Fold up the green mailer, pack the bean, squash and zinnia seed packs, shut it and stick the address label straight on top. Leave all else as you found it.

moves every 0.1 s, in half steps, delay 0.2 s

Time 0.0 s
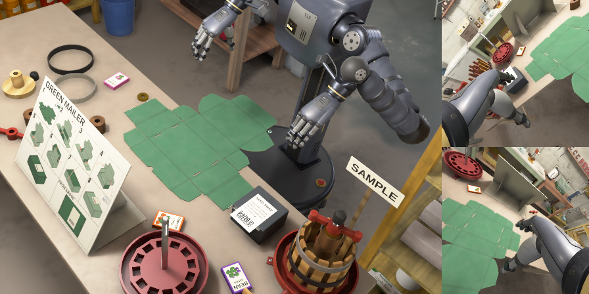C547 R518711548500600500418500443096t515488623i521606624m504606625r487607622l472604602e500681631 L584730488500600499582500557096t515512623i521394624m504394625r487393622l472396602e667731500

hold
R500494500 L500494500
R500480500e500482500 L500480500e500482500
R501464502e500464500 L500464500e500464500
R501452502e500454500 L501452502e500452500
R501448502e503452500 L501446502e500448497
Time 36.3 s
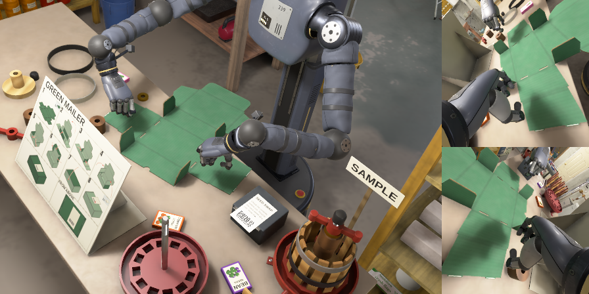C547 R445769539494600495567500426021t517522606i517572607m506544574r490541565l478539559e469727624 L525769485502600498592497462021t517479607i517428608m506457574r490459565l479461559e615748495

R470518548501510493500 L556522490502486507500
R488506516
L501502498
hold
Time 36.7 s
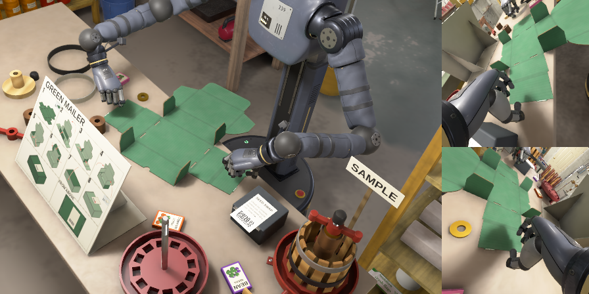C547 R437775554503600495559495419021t517521606i517572607m506544574r490540566l478539559e469729633 L543775483494600501597506476021t517479607i517428608m506457574r490460566l478461560e638749503

hold
hold
hold
R500498500
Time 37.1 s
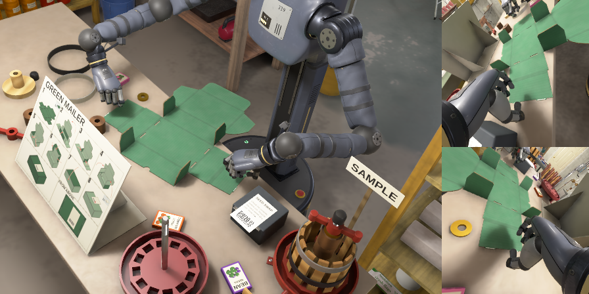C547 R437775554503600496559495419021t517521606i517572607m506544574r490540566l478539559e469729633 L543775483495600501597505476021t517479607i517428608m506457574r490460566l478461560e638749503

hold
hold
hold
R501522498 L497522503
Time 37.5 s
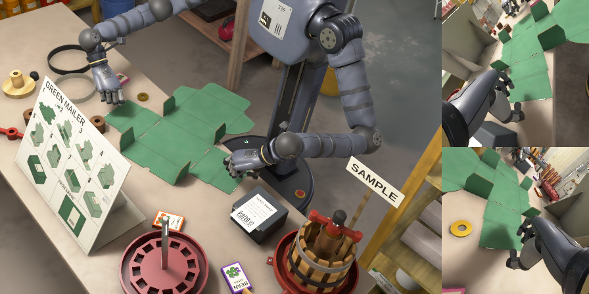C547 R437775554503600496559495419021t517521606i517572607m506544574r490540566l478539559e469729633 L543775483495600501597505476021t517479607i517428608m506457574r490460566l478461560e638749503

R500542497 L495542503
R500548497500498497500 L495546503
R498540499 L497540503e494514516
R501532498 L497530503e495514515
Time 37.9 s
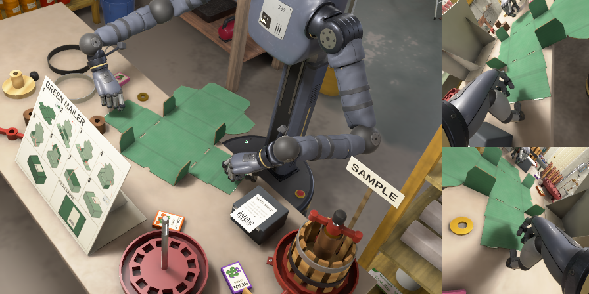C547 R437780554503600496559495419021t517521606i517572607m506544574r490540566l478539559e470730632 L542781483495600501597505476021t517479607i517428608m506457574r490460566l478461560e638750505

R503522500 L497522503
R508510497 L492512506
R515504492 L488506511i500499500
R515502489 L487504512501500498500
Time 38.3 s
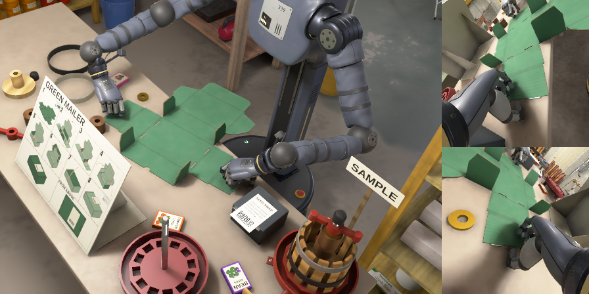C547 R438786553504600496559494420021t517521606i517572607m506544574r490540566l478539559e471732630 L541786484494600501597506476021t517479607i517429607m506457574r490460566l478461560e637752508

R511500491503500503500 L487504510501500496500
R512496489511500509500 L487498510499500486500i500498501
R512490489520500514500t501500499i499503501e491484498 L485492511495500475500t501500499i499496501
R512484486524500518500i499504501 L484486510494500471500t502499498i499495501
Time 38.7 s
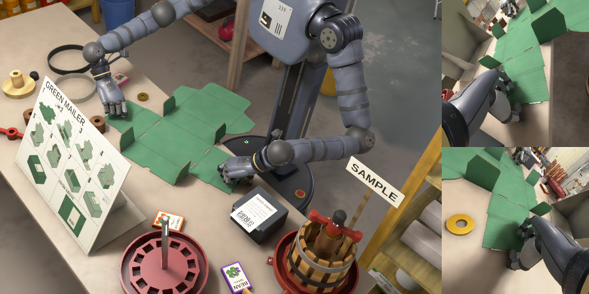C547 R440786552502600498559497420024t515519607i517572607m506544574r490540566l478539559e471733630 L540786485497600501597503476023t515481608i517429607m506457574r490460566l478461560e635753507

R515480486523500517500t502502497 L484482510494500474500i499494502
R516476487509500505500t502504497i499504501 L487476510496500489500t503496496
R516470487494500495500t502499500i500499500 L487468510502500507500t501499500i500503500
R518468489482500487500t501503500i501494498m500500499r500500499l501500499 L487466512506498521500t501495500i501509498m500500497r500500497l501499498
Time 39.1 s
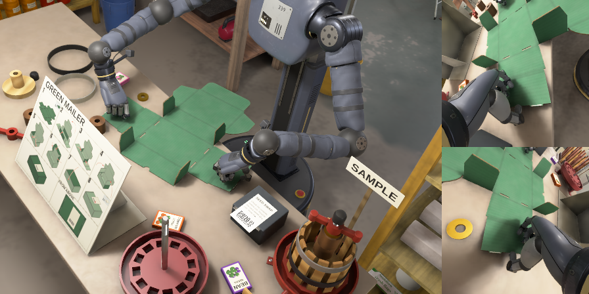C547 R440783552490599513559517421029t514516608i516575608m506544574r490540566l478539559e469729629 L538783486516599496596483476029t515484609i516424608m506457574r490460566l478461560e627751501

R516472490479500485500t501505500i501492498m500500497r500500497l501500497 L487470512508498525500l501500497
R512478492485500487500t502510498i502491497 L489478509506500521500t502490498i501507497m500500497r500500497l501500497
R512484492489500491500t502511498i501494498m500500497r500500497l501500497 L489484509504500514500i501504498m500500497r500500497l501500497
Rt502508499i500499500m500500497r500500497l501500498 L492492506t502491499i500501500m500500497r500500497
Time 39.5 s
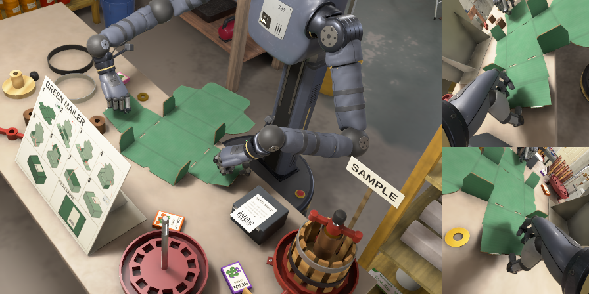C547 R443777550498600502559503420028t514514609i517569606m506544573r490540564l479539558e469729631 L536777487503600499597497476027t513486610i517432606m506457571r490460563l479461557e629751502

R501504498t502504500i499504502m500500497r500500497l500500498 L499502502t502496500i499496502m500500497r500500497l500500498
R480512511495500496500m500500497r500501498l500501498 L519510487502500504500m500500497r500499498l500499498
R459516526492500493500 L541514474502498510500t502497499l500499499e547498519
R461526527489502491500t501504497i500499500l500501500 L542524473504498514500t502496497i500501500m500499500l500499500e548504530
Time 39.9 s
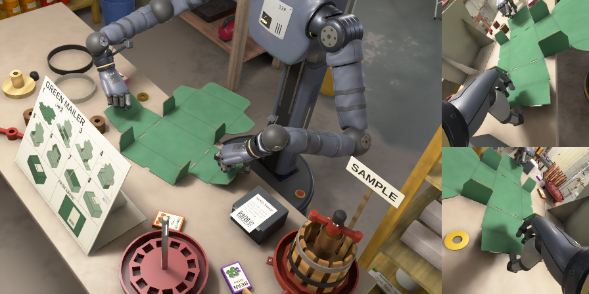C547 R443775550501600499560499420025t514516609i517568606m506544569r490540561l479539555e469730632 L536775487499600500597501476025t513484610i517432606m506456568r490460560l479461555e630751503

R475534520485502490500t501507496i501494499r499501499 L531534482504500517500t502493496i501506499
R487538512487500491500t501506498i500498501m500500507r500500506l500499506 L516538490504500517500t502494498i500502501m500500508r500501507l500501506
R492530506490500494500t501505500i500498501 L507532495502498513500t501494499i500502501
R505518497494500495500 L496518505502500507500
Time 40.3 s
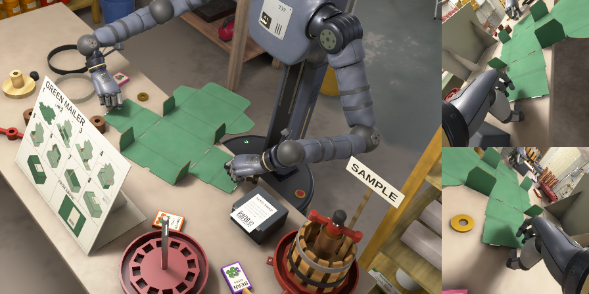C547 R436782555508599490559487420017t516522606i518566607m506544568r490541560l479540554e470730632 L543781483488599503596512476018t516478607i518434606m506456567r490459559l479460554e639752508

R513506490t501503500i500499500l500500501 L488504511500500503500t500497500i500501500
R515498489t501503500 L485500511t500497500
R512498492t500499499i500498499 L488500508t500499500
Rt500503498i501494498m500500498r500500498l500500498 L493500505t501499499i501504499m500500499r500500499l500500499
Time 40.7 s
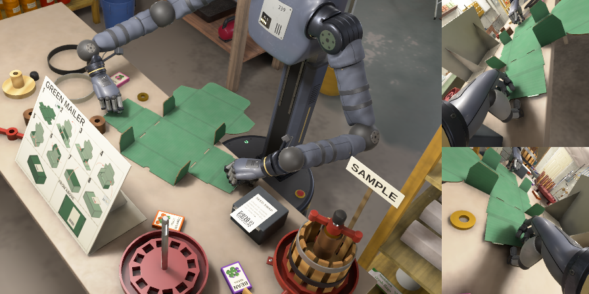C547 R438785554511598486558482421013t517527607i517566608m506544574r490541566l479539560e471732631 L542785484483598504596517477013t517473606i517434608m506456574r490460566l479461560e640754512

Rt501508497i502491497m500500497r500500497l501500497 Lt501493497i501508497m500500497r500500497l500500497
R504500498t501510497i501492497m500500497 Lt501492496i501509496l501500497
Rt501503500i499505502m500500502r500500502l500500502 Lt501497499i499497501m500500501r500500501l500500501
Rt502503500m500500502r500500502l500500502 Lt502497500l500500502
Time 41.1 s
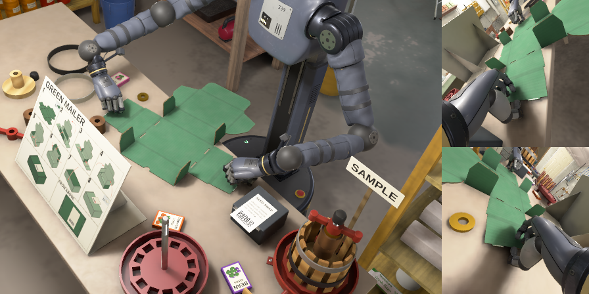C547 R438785553510598486558483421010t516527606i519559605m506544572r490541564l479539558e471733631 L541785484483599504596517476010t516473607i518440606m506456572r491460564l479461558e639754512

R505498494 L495498503t503497500
R508490494497500497500t503503498m500500501r500500501 L493490505502500504500
R509478492494498495500 L493478508502502510500t503497497
R516462490489492491500t503504497 L488460514504508514500t503496497
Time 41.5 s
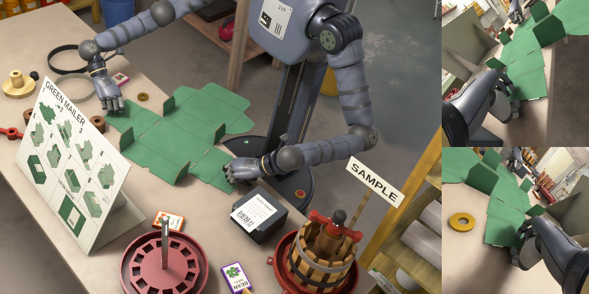C547 R438784553511598486558483421012t516527608i518565608m506544574r490541565l479539559e471733631 L541784484483598504596517476012t516473609i518435608m506456574r490460566l479461559e639754512

R524448484486486488500t503504497 L480446517505514515500t503496496
R532440478488484490500t503505497 L470438522505514515500t503495496
R539438473492486493500 L462438528505512510500t503495497
R547438469500488500500e494490500 L454438532500512500500
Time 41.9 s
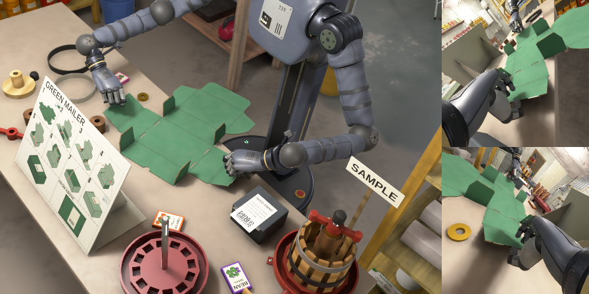C547 R441775552518596479562473426012t517527606i517565608m506544574r491540566l479539559e471732631 L538775486474596508592527470012t517472606i518435608m506456574r490460566l479461559e639753510

R551440468506490505500t499499501 L449438535497510492500t499501501
R559448461514492512500t499498501 L441448541494508482500t498502502
R567458455517494517500 L433458545491508477500e403486456
R573468452517496517500 L427468548490504478500e390490469
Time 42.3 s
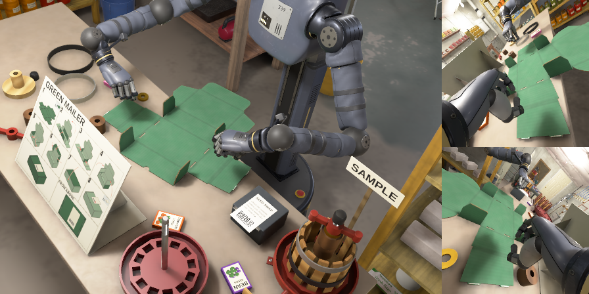C547 R451762545518597482568475432009t519531606i517565608m506544574r491540566l479539559e469730630 L528762494477597510590525463008t519469605i517435608m506456574r490460566l479461559e630752503

R574480450517500517500i500499500 L424478551491500479500e389490482
R570492452515504516500 L429492549491496479500e396490492
R565500455515508516500t499501500 L437502543491494479500t500498500i500502500e407490501
R555512463512510513500t500503500i501497499m500500499r500500499 L446512535492490482500t500498499i500502499
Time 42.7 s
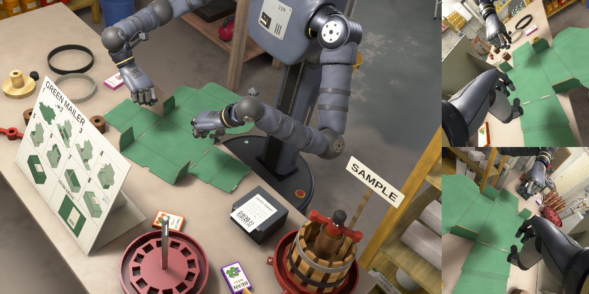C547 R467756535504600496572494431010t518529606i517565608m506544574r491541566l479539559e469727624 L513756504494600503592506460010t518470606i517435608m506456574r490460566l479461559e608749496

R543514471509512511500t499502501i500498500m499500500r499500500 L457514529495488488500t500498500i500502500
R523510485t500503499i500497498m500500499r500500499 L477510517498492493500t500497499i500503499r500500499
Rt499500500i500499500m500500501r500500501 Lt500494498i501506498m500500497r500500497l500500497
R500500500t500501499i500497499m500500499r500500499 L500500500t500501500i500501500m499500500r499500500l501500500
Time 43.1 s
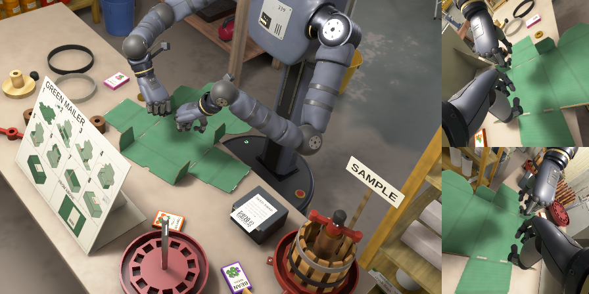C547 R477759528495600505566507425007t517532606i518563608m506544574r490540566l479539559e471727617 L503759511506600498594493467007t518468606i518437607m506456574r490460566l479461559e591748497

Rt501504498i501495498m500500497r500500497l500500498 Lt500502501i500499501m500500501l500500501
Rt501499501i500501501m500500501r499500500l500500501 Lm500500502r500500502
Rt500498501m500500502r500500501l500500501
Rm500500502
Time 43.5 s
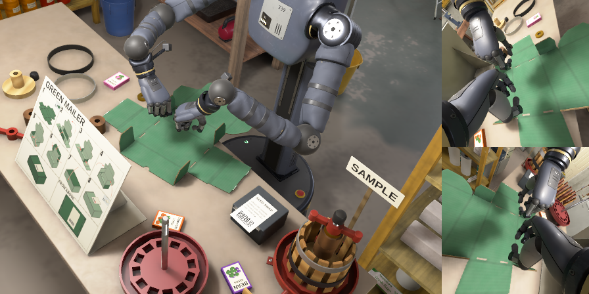C547 R477759528495600505566507425002t518534605i518559606m506544572r490540564l479539558e472727617 L502759511507600498594493468005t518468606i518439607m506457574r490460565l479461559e589748498

R499498502t499496500i499503500 L504498498t500503500i499497500
R484490513494494495500t500497500 L518490489502506507500
R464480524491490489500 L536480476505510515500
R443482538488490487500i500501500 L555482463507510519500i500499500
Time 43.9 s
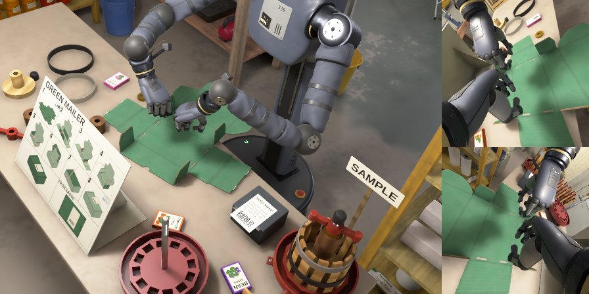C547 R477758528496600504567506426008t517530606i518564608m506543574r490540566l479539560e472727617 L503758510506600498594494467008t518469606i518437608m506456574r490460566l478461560e590748498

R433490548488490487500 L570490455508510518500
R422502554486498485500 L580502447508502518500
R416510555485506484500 L584510443507494519500e616506515
R418510556486506485500 L582510444507492516500e608504522
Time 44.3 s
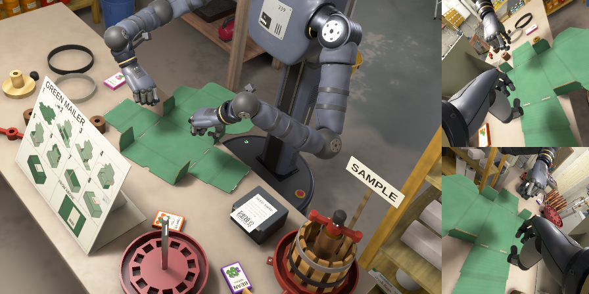C547 R464755536506600495572492431010t518529606i518565608m506543574r490540566l479539560e469727623 L515755502493600504591508460010t518471606i518435608m506456574r490460566l478461560e605748495

R423500553489504491500 L578498449505494512500
R438472542498504499500 L563470457502498504500
R454446529505502504500 L544446470498500496500
R474456515 L523458483
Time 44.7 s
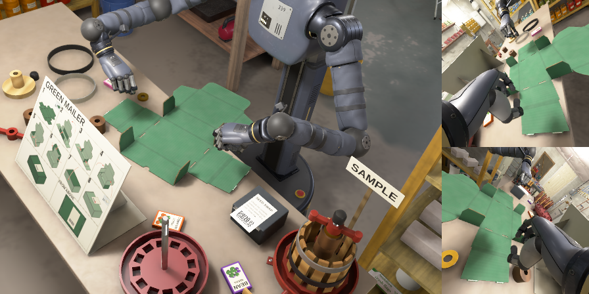C547 R447756548514598485567479429010t518529606i518565608m506543574r490540566l479539560e468727631 L532756491481598507592520465010t518471606i518435608m506457574r490460566l478461560e628748498

hold
L500498500
hold
hold
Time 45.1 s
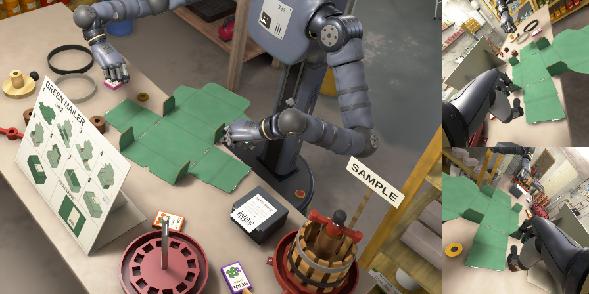C547 R443749550513598487567482428010t518529606i518565608m506543574r490540566l479539560e465722631 L537749488483598506592518465010t518471606i518435608m506457574r490460566l478461560e631744495

hold
R487536510495506496500 L513538490502494504500
R472572521491512492500 L527576481504488511500
R467588527488514490500 L533590480505486515500
R469584524487514491500 L530586481504486517500e540538576
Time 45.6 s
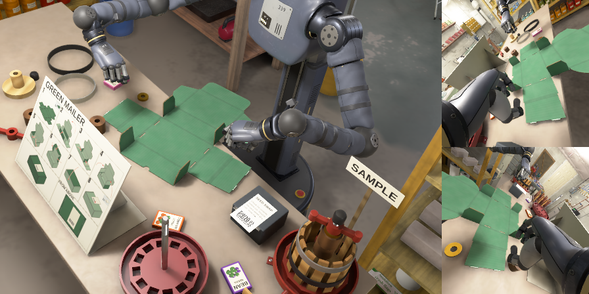C547 R442751551513598486566481428010t518529606i518565608m506543574r490540566l479539560e466723632 L538752487482598506592519466010t518471606i518435608m506457574r490460566l478461560e633745497

R479582516488512492500 L523582485504488514500e524536568
R487578510490506494500 L515578492502492513500
R495572503490502494500 L507572495502498510500
R500564500492502493500 L501564498501500508500
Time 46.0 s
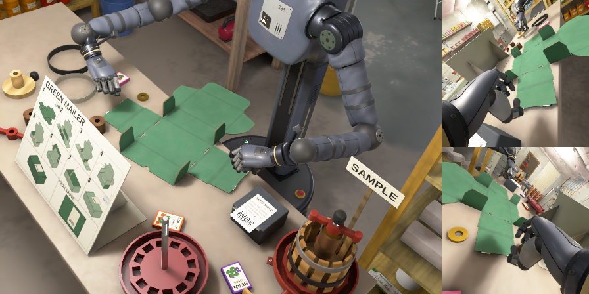C547 R436770555518595476557469424010t518529606i518565608m506543574r490540566l479539560e469730634 L543770483470595508592531476010t518471606i518435608m506456574r490460566l478461560e642753512

R501548498 L497548503500500506500
R503530497 L496532505
R508514494 L491516508
R516512490 L485516511
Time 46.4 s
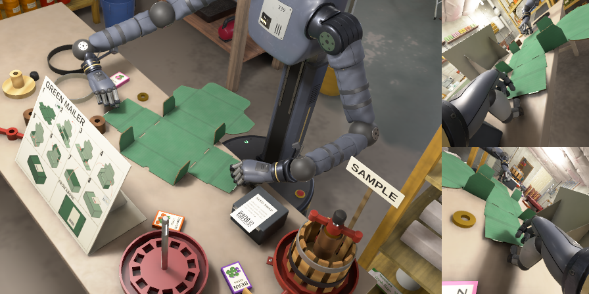C547 R435784555522593470554463425010t518529606i518565608m506543574r490540566l479539560e471732628 L544783483464593509590537478010t518471606i518435608m506457574r490460566l478461560e642757519

R516512487 L480516511t501501501
R513512488 L480516511
R509512492e502504504 Lt502501501
hold
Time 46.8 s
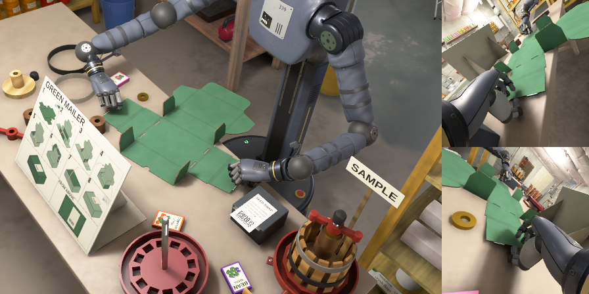C547 R438784554521593470555464425010t517529606i518565608m506543574r490540566l479539560e472734629 L542784484465593508590536477010t516471606i518435608m506457574r490460566l478461560e641757519

L490516505
Rt502501500
Rt502497501i500503500 L492516506504500501500t503503501i500497500
R501510496506498502500 L496514502502500494500
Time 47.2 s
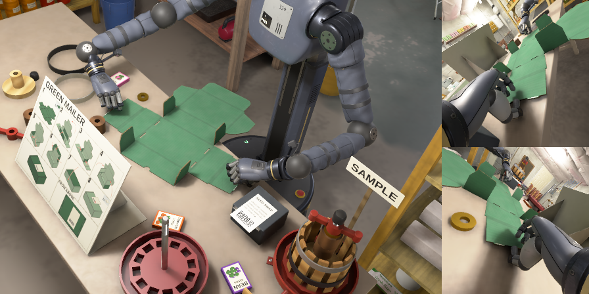C547 R438784554520593470555464425011t516528606i518565608m506543574r490540566l479539560e472734630 L541784484465593507591536477011t516472607i518435608m506457574r490460566l478461560e641757519

R496510499513498509500t502495501i499504500 L500514497499500486500t503505501i499496500
R496510499520500514500t501493500i499504500 L498514499497500479500t503507500i499496500
R501508498520502514500t500492500 L495512503497500476500t502509500
R505506497513502509500t500493500 L495510506497500485500t501510501
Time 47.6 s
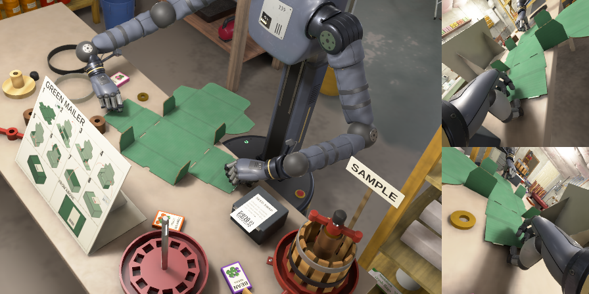C547 R437785554516596477557472423014t518527607i517569608m506543574r490540566l479539560e472733630 L541785484473596506593528477013t518471606i517431608m506457574r490460566l478461560e640756517

R508504497t500495500 L496506505t501508501
R508502497 L495506506t501506501
R510502495t500499500 L493506508t501504500
R511502493 L492508509t501503500
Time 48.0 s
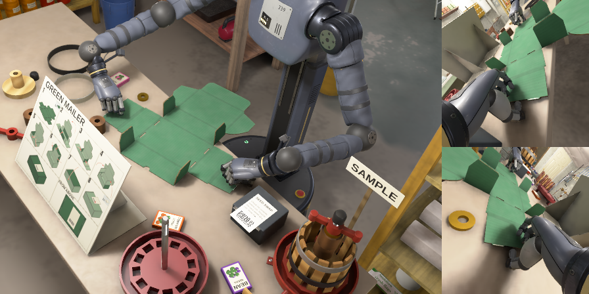C547 R438786553510598485558482421023t517520606i517571608m506543574r490540566l479539560e472733631 L540785484482598504595518476021t518479606i517429608m506457574r490460566l478461560e638755513

R511504493t500502500 L492508509t502501500
Rt500502500 Lt502500500
Rt500503500 Lt502499500
Lt503498500
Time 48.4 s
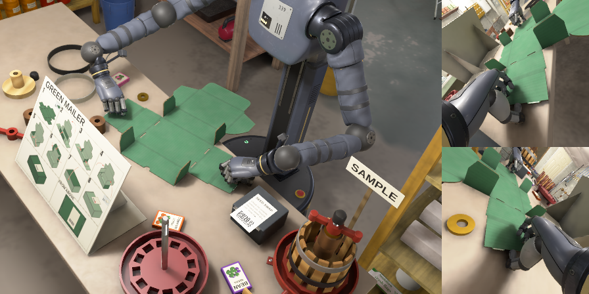C547 R440786552510598485558482420023t517520606i517571608m506543574r490540566l479539560e472734632 L539785485482598504595518476024t516482606i517429608m506457574r490460566l478461560e637755513

Lt503497500
R503500497t500501500i500499499 L496506505t501500500i500501499
R503492497498498496500t500503500i500496499m500500499r500500499l500500499 L496498505503500503500t500498500i500504499m500500499r500499499l501500499
R503482497495498496500t501506499i501494498m500500497r500500497l501500497 L496486505503500505500t500495499i501506498m500500497r500500497l501500497
R502472494491500495500t501509498i501492498 L497474503502500510500t500491499i501508498
R507468495491498492500t501507498i500496498m500500497r500500497l501501497 L497466503502500513500t501494499i501504499m500500497r500500497l501500497
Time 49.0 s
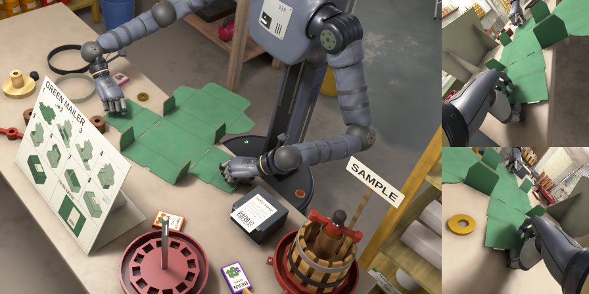C547 R440785553511598485558481421021t516521606i517570607m506543574r490540566l479539559e472734632 L539785486482598505595519476022t516481606i517430607m506456574r490460566l479461560e638756513

R510462495491492492500t501508498i500497499m500500497r500500497l501500497 L495462506504508511500t501494499i500503499m500500497r500500497l501500497
R510464495492486493500t502504499i500501500m500500497r500500497l500500498 L492464506502514510500t502496499i500499500m500500497r500500497
R507478495495490496500t501500500i499504501m500500497r500500497l500500498 L495476503502510507500t501501500i499496501m500500497r500500497l500500498
R504490495497496497500r500501499l500501499 Lr499499499l500499499
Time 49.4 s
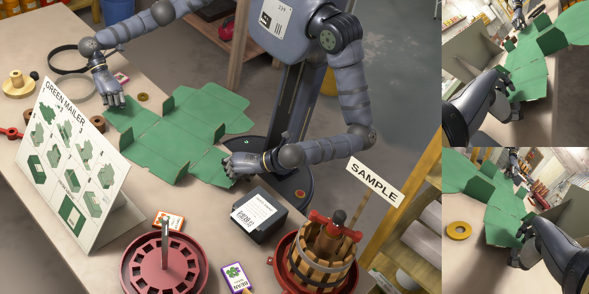C547 R440778552516597479559474423013t516525605i518563605m506544570r490540562l479540556e471733632 L538779486475596507593526474015t515476606i518437605m506456570r490460562l479461556e638755513

Rt501503501i500498501l500501500 Lt501497500i500502501r499498500l499499500
Rt501504500m500500501 Lm500500501
R504498498r499500501l500500501 L497496503l500500501
R516476490498494499500 L485476511502504501500i500502500e485502493
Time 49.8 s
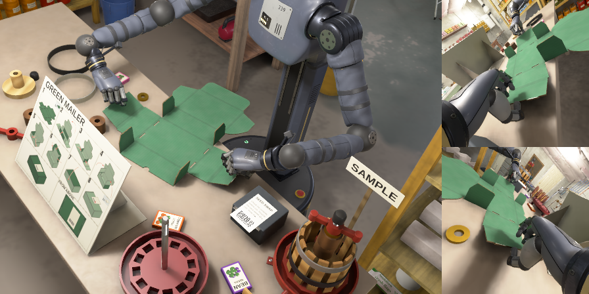C547 R441775552518596478562471427014t516525605i518566606m506544567r491541560l479540554e471732631 L538776487472596509591529471017t516477606i517434607m506456567r490460560l479460554e638755512

R530450481498490499500 L472450521502510501500e470498480
R543438471502490501500t501502501i499502501m500500506r500500503l500499502 L458438530500512497500
R553442466508490507500 L447438537498510490500t501499501i500497501m500500506r500500503l500500502
R562450458514492512500t501502501i500502501e492486488 L438448542493508484500t501498500
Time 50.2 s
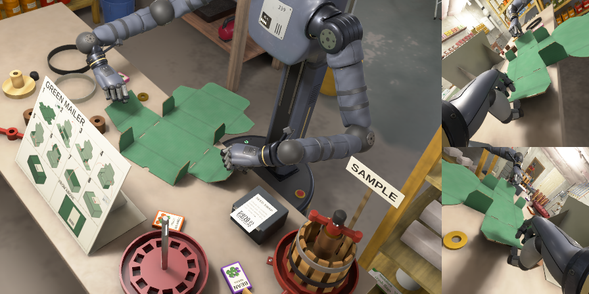C547 R444770550520595478564470429011t517527605i518563606m506544568r490541561l478540555e470731631 L535770488472595510590530468011t517473605i518438607m506456568r490458560l478460555e635754510

R569456454518492516500t501502500r500500502l500500502e493482481 L431456546490508478500t501498500
R573468452517496517500r500500502e496486470 L426468550490506475500t500498500r500500502l500500502
R576478449517500517500r500500503l501500503 L424476551491502477500r500501503l501501503
R571492451515504516500r500500502l501500501 L429490549491496479500i500501500
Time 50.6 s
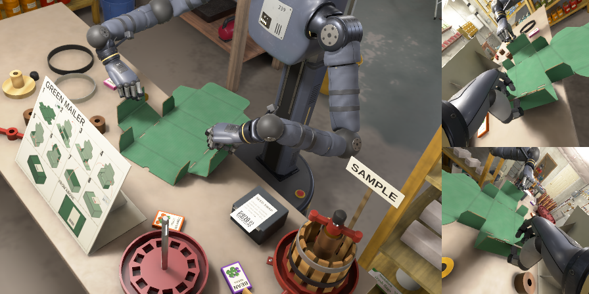C547 R456759542513598488571483431011t517528607i518565608m506543574r490541564l478539557e469728629 L523759497484598507590518461010t518471606i518435608m506457574r490459563l478460557e619751499

R565502455515506516500t500501499i500497500l501500501 L434502543490492481500i500503500
R555512463512510513500t500503499i500498499r500500499 L445512537493490484500t501498499i500502499
R544516470509512511500t500504499i500497499m500500498r500500498l500500498 L456516530495488488500t500496499i500503499m500500498r500500498l500500498e442502519
R526512482506510505500i500498499m500500497r500500497 L474514518497492492500i500502499m500500497r500500497
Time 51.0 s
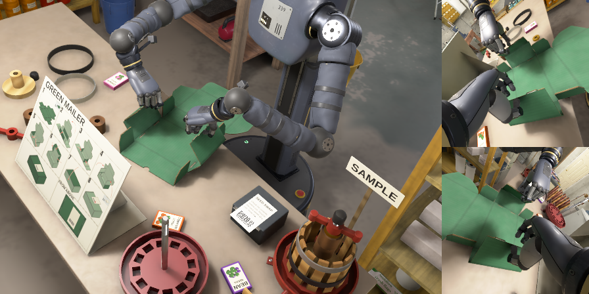C547 R471757532500600500570500429010t518529606i518565608m506543574r490541566l479539559e470727620 L508757507500600500592500462010t517471606i518436608m506456574r490460566l479461560e597748496

Rt500503499i500497499m500500497r500500497l500500497 Lt500497499i500502499m500500497r500500497l500500497
Rm500500497r500500497 L500500500t500498500i500502499m500500497r500500497l501499498
Rt500498501i500501501m500500502r500500502l500500502 Lt500501502i500499501m500500502r500500502l500500502
Rt500497502m500500502r500500502l501499502 Lt500502502m500500502r500500502l500500502
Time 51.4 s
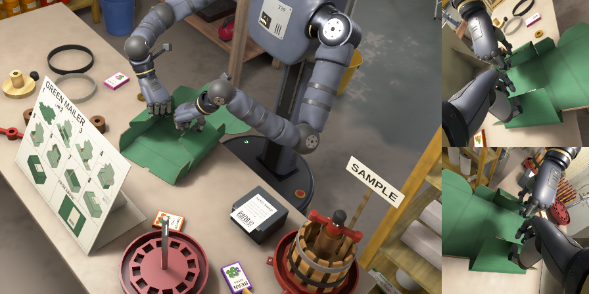C547 R477759528495600506565507425004t518533605i518561607m506543571r490541563l478539557e472727617 L502759511508600498594492467005t517467605i518439607m506456571r490460563l478461557e589748499

Rl501499502 Lt500503502
Rt500498502m500500502r500500502l500500501 L500502500t500503502m500500502r500500502l501500501
R499500502t499496502i499503500 L501500498t500505502i499497500
R485492511495494496500t499495502 L516492490502504507500t500505501
